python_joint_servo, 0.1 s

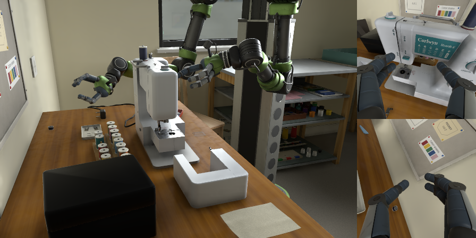R joints 6 12 90 39 -60 -21, 747 -175 159, 95 30 6, 6 -38 92, 32, tips 0 -24 145, 12 25 146, -12 24 146. L joints 16 -15 137 64 -78 51, 520 190 235, 93 -13 -34, -14 -99 0, 86, tips 0 52 146, 12 -51 146, -12 -51 146. Torso joints 542. Base. Camera 1106 934 433, -57 -75 -34, -80 60 0
right.servo_j([0.107, 0.218, 1.565, 0.689, -1.042, -0.363])
right.gripper.move(0.032)
right.move_thumb(0.000, -0.024, 0.145)
right.move_index(0.012, 0.025, 0.146)
right.move_middle(-0.012, 0.024, 0.146)
left.servo_j([0.276, -0.263, 2.392, 1.112, -1.368, 0.890])
left.gripper.move(0.086)
left.move_thumb(0.000, 0.052, 0.146)
left.move_index(0.012, -0.051, 0.146)
left.move_middle(-0.012, -0.051, 0.146)
torso.move(0.542)
base.move(0.000, 0.000, 0.000)

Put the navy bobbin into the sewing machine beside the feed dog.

right.servo_j([0.078, 0.333, 1.394, 0.648, -0.981, 0.112])
right.gripper.move(0.033)
right.move_thumb(0.000, -0.026, 0.145)
right.move_index(0.012, 0.025, 0.147)
right.move_middle(-0.012, 0.025, 0.147)
left.servo_j([0.277, -0.264, 2.392, 1.112, -1.368, 0.889])
left.move_thumb(0.000, 0.052, 0.145)
